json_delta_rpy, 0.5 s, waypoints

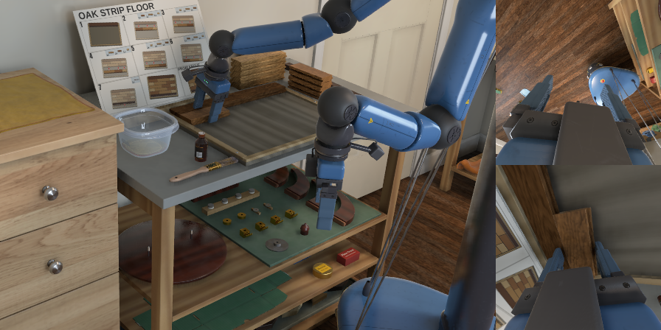R 691 -189 837, 19 -19 -96, -68 68 -27, 62. L 381 457 918, 0 0 -100, 0 -100 0, 94. Base. Camera 500 1690 1626, 3 -89 -45, -100 -7 7

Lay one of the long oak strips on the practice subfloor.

{"right": {"position": {"x": -9.3, "y": -5.8, "z": 35.3}, "rotation": {"roll": -0.1, "pitch": -0.2, "yaw": 0.0}, "grip": 0.78}, "left": {"position": {"x": -0.1, "y": -0.3, "z": 0.2}}, "base": {"forward": 0.1, "left": -0.2, "turn_left": 0.0}}
